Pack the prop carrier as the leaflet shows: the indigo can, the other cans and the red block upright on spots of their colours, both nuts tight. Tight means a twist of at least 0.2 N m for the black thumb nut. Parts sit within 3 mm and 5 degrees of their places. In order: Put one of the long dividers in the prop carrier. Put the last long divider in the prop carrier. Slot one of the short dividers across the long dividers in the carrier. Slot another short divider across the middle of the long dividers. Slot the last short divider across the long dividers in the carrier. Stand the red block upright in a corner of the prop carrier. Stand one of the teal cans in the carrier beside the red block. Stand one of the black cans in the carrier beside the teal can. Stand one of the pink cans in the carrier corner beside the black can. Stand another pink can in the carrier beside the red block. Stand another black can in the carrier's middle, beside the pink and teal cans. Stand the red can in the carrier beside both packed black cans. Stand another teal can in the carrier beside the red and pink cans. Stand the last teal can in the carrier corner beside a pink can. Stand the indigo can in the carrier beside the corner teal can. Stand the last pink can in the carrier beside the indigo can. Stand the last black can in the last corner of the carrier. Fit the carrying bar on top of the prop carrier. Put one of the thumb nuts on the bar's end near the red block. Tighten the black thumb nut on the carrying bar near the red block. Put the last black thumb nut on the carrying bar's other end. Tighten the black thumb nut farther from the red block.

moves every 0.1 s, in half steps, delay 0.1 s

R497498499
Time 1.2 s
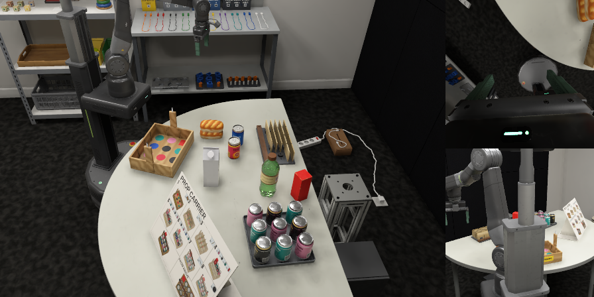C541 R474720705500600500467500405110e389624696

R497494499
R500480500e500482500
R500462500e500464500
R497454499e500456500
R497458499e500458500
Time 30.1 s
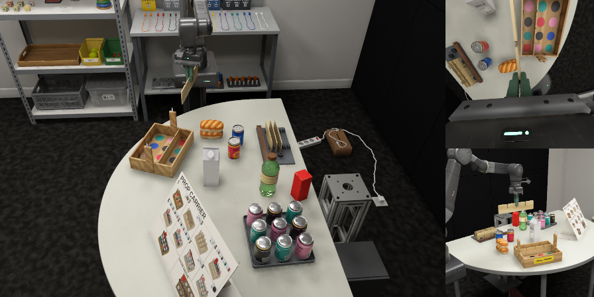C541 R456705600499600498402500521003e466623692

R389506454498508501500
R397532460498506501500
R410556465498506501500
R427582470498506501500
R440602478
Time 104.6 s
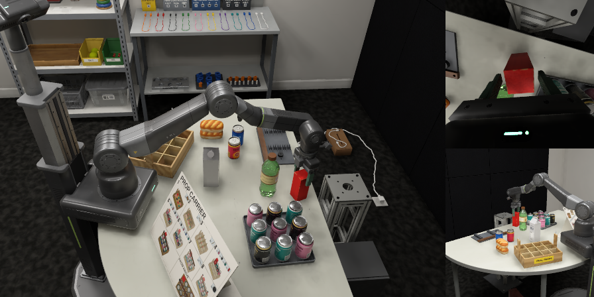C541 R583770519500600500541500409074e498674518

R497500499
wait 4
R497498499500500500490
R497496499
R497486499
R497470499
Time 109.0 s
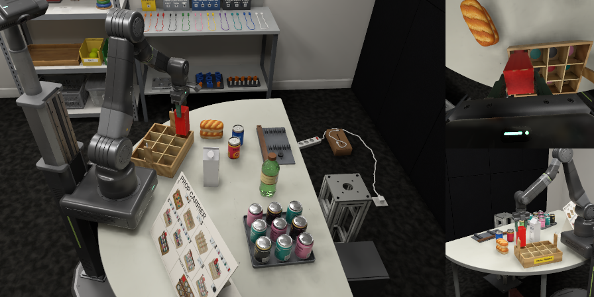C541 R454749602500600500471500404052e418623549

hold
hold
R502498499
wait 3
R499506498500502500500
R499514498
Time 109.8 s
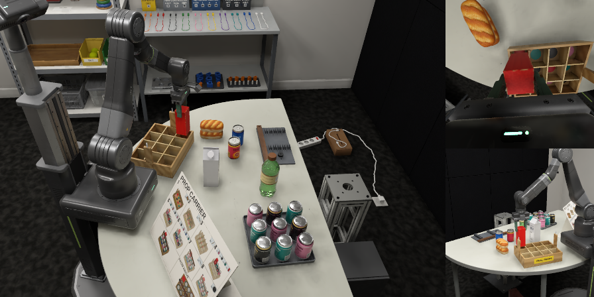C541 R454750603500600500471500404052e419624550

R501516497
R501514497
R499520498
R499528498
R499542498
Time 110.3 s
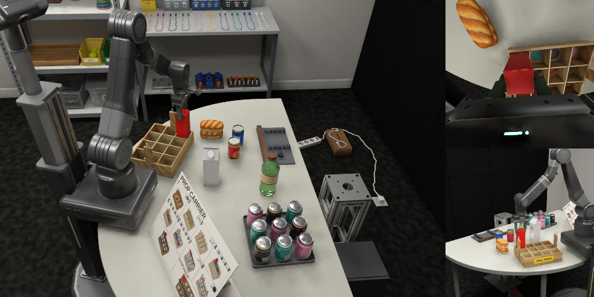C541 R454755603500600500470500404052e420626554

R499552498
R499544498
R501530497
R501520497
R499514498
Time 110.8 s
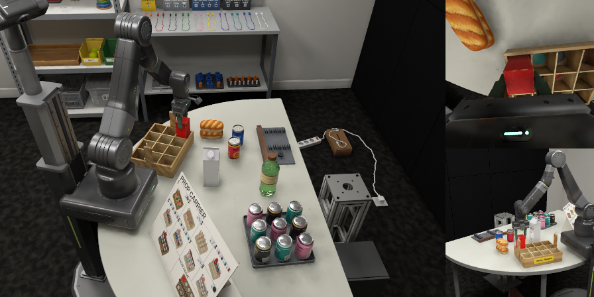C541 R454767603500600500470500404052e423631561

R499506498
hold
hold
R499502498500500500510
hold
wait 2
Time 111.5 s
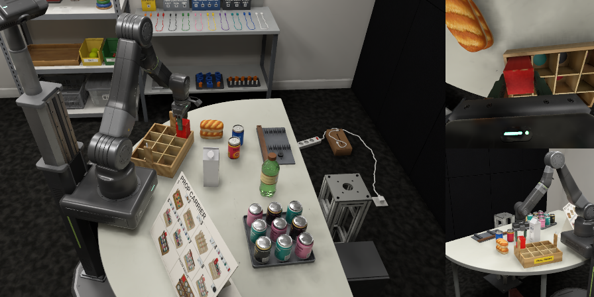C541 R454768602500600500470500404059e423632561

hold
hold
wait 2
R501484497
R501466497
R500444496
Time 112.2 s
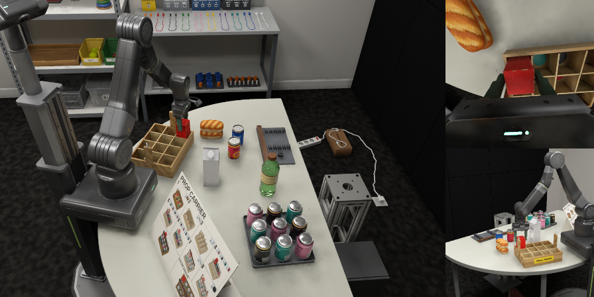C541 R454765602500600500471500404062e422630559

R504428492
R515424473500502500500
R529432451500502500503
R545446426500504500500
R556458404500506500500
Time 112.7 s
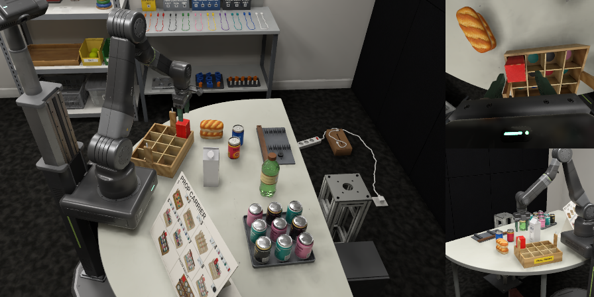C541 R460747592500600500469500405062e420620542

R562472391500506500500
R565484388500506500500
R565490388497508499500
R566492386497508499503
R566494386499506498500
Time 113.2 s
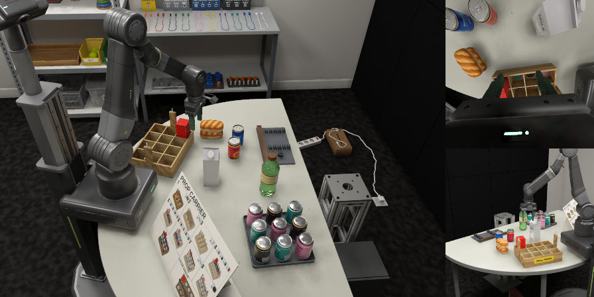C541 R478742563499600501463500407068e425616527

R566496386499506498500
R564494386497506499500
R566494386498506501500
R567494387500506500500
R566494386499508498503
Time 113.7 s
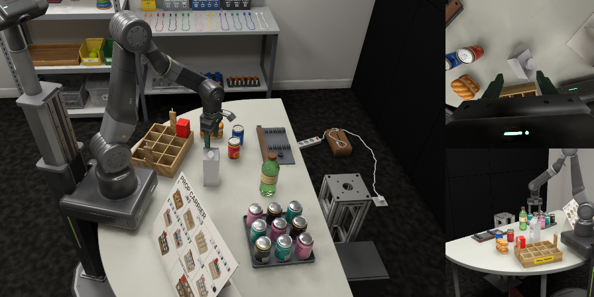C541 R494740535499600501458501409068e433615516

R566494386497508499500
R566496386497506499504
R567496387497506499500
R567496387497506499500
R567500387497506499500
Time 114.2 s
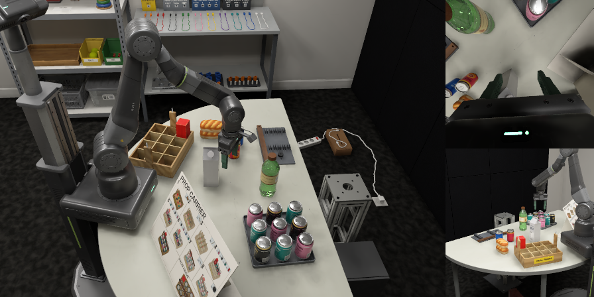C541 R513739502500600501452501413072e444619506

R566506386497508499503
R565516388500508500500
R564526391500506500500
R559542397497506499500
R551556408497506499500
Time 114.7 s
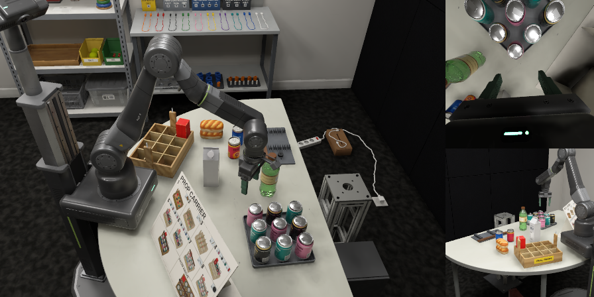C541 R531744472499600501446500416075e462628494

R539568432
R524574457499502498500
R512560481
R504540494
R500518500
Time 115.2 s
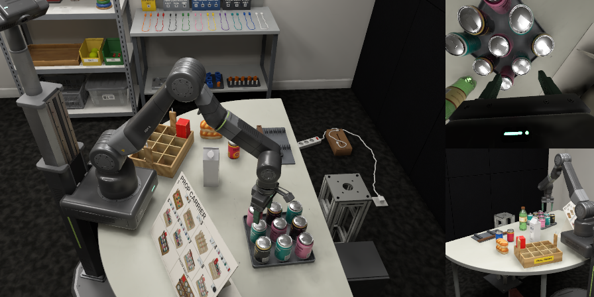C541 R537761461500600501444500417075e474639487

hold
hold
hold
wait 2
R497498503
hold
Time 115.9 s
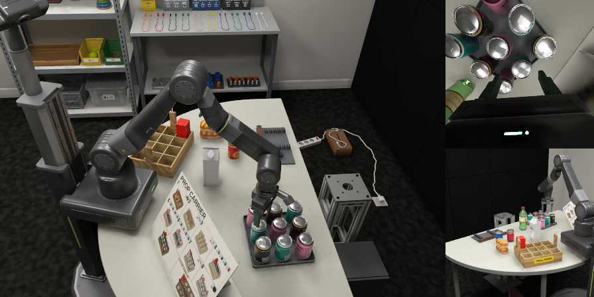C541 R537761461500600500444500417075e474639487

hold
hold
R496510500
R494522500
R493538498
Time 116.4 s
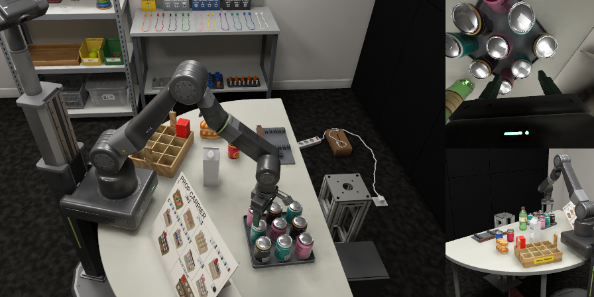C541 R536765461500600500444500417075e475640487

R493550498
R494556500
R496550501
R498536501
R498522501500500500475
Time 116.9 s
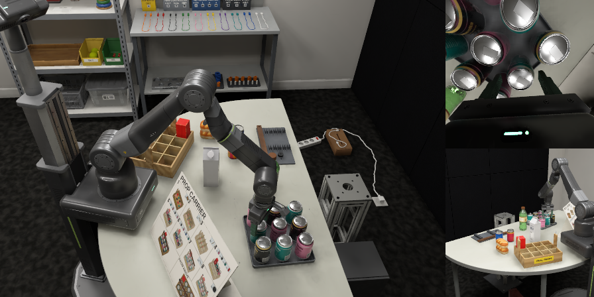C541 R536777461500600500444500417075e482647486

R498510501
hold
hold
hold
hold
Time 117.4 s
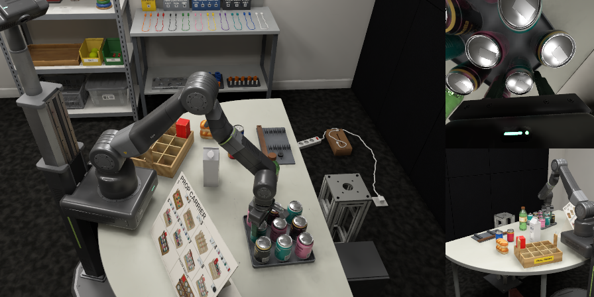C541 R535778461500600501444500417058e482648486

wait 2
R497486499500500500490
R497466499
R498436501
R498408501
R496386506
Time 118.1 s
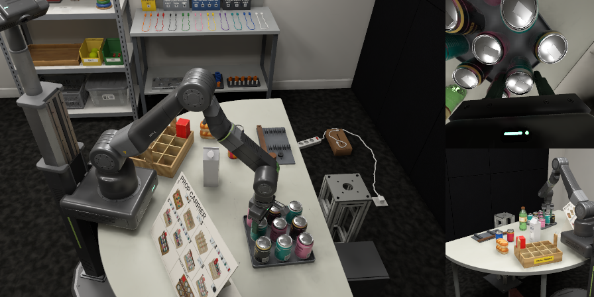C541 R535766461500600501444500417058e476641487

R492376512500502500500
R479378529500506500500
R465390549500508500500
R451408570500510500500
R442424584500512500500
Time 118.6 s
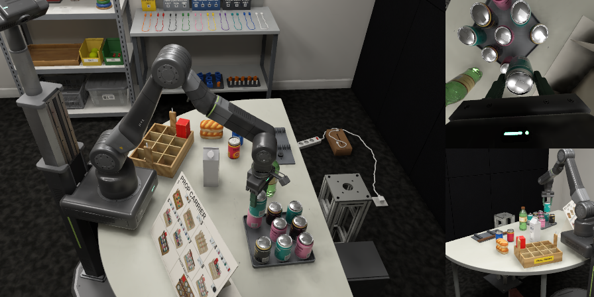C541 R530738469500600500441500420058e455624494

R433442596500514500500
R429456601501516502500
R428468604501516502500
R427476607500516500500
R425484607502516499500
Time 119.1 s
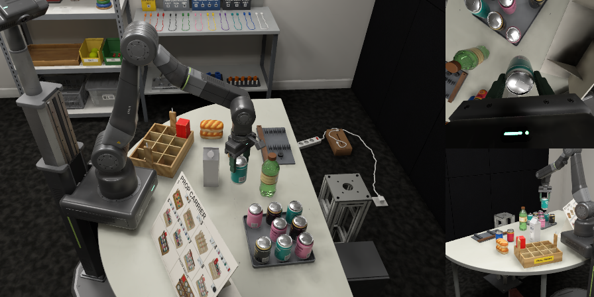C541 R510725499500600499429500430058e433614504

R423490608503516501500
R423494608501516502500
R425498607500516500500
R425500607502516499500
R425502607503516501500
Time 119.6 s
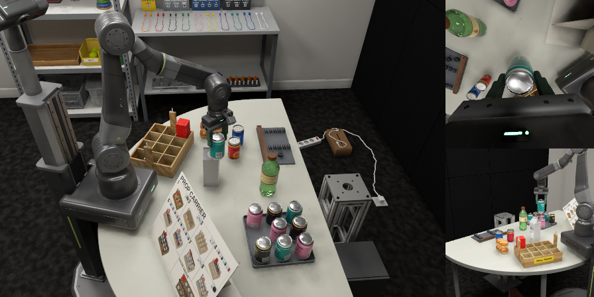C541 R492723525500600499420500440058e417611508

R425502607503518501500
R425502607503518501500
R425502607501516502500
R426504609501516502500
R426506609503516501500
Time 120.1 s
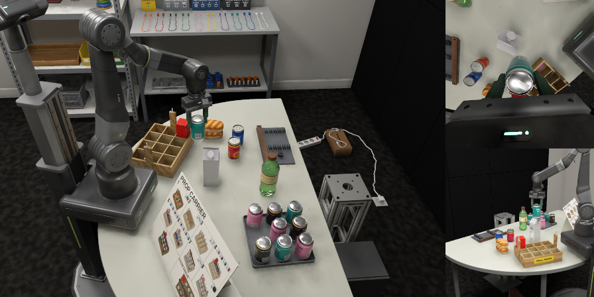C541 R472724554500600499412500453058e411610511

R427510607502516499500
R428520604500516500500
R431534596501516502500
R447548575503512501500
R464556552503508501500
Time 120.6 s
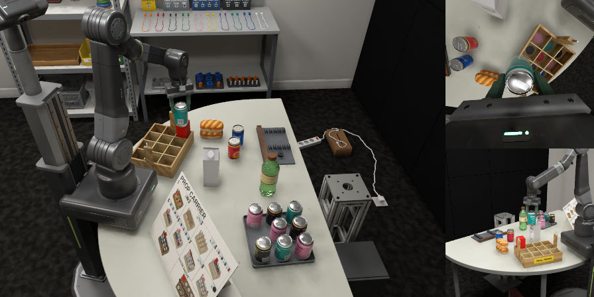C541 R453730582500600499406500467058e411613525

R480550527
R493538509
R498520501
hold
hold
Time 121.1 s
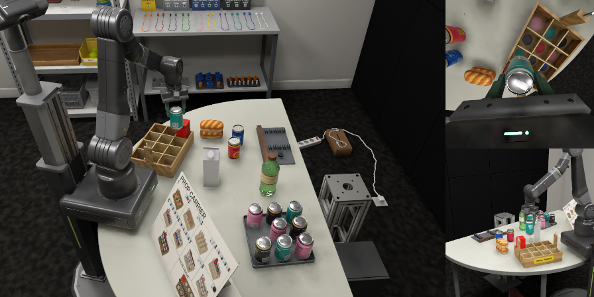C541 R449740587500600500405500469058e413615533

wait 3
R501500497
hold
R501498497
hold
hold
R499508496
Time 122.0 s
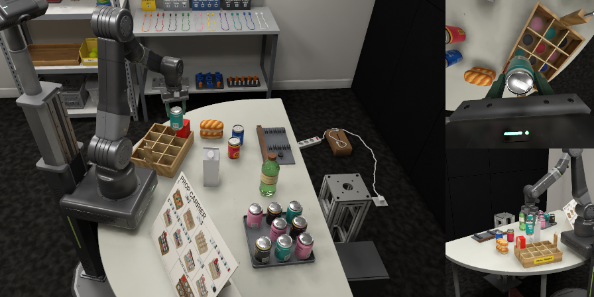C541 R449740587500600500405500469058e413615533

R497524497
R497542499
R499556498
R501562497
R501562497
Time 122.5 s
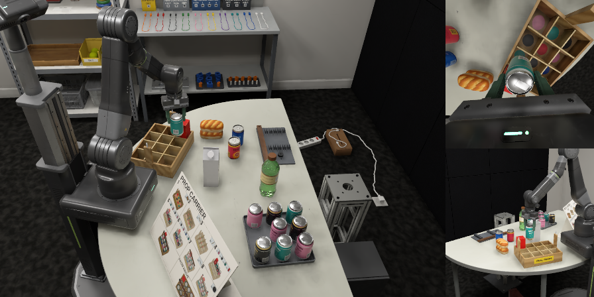C541 R449755587500600500405500469058e416620542

R499552498
R499540498
R499532498
R499532498
R499542498
